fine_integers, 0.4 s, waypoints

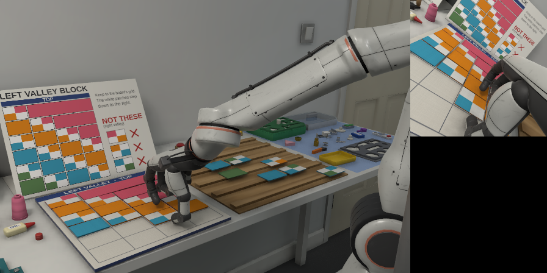R 489 198 26, 12 -1 -99, 99 1 12, 42, tips 23 21 163, 22 105 162, 9 62 97, -14 58 84, -31 58 76. Base. Camera -243 666 479, 75 -60 -30, -62 -78 2
48854,19819,2595,21480,21611,1263,4151,2274,2100,16281,2189,10529,16213,909,6234,9682,-1428,5840,8449,-3107,5806,7607,0,0,0

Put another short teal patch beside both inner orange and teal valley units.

54653,9780,4717,21734,21784,836,3400,2141,2797,16116,2185,10439,16227,908,6155,10480,-1379,5643,9235,-3005,5565,8335,-2,4,-1
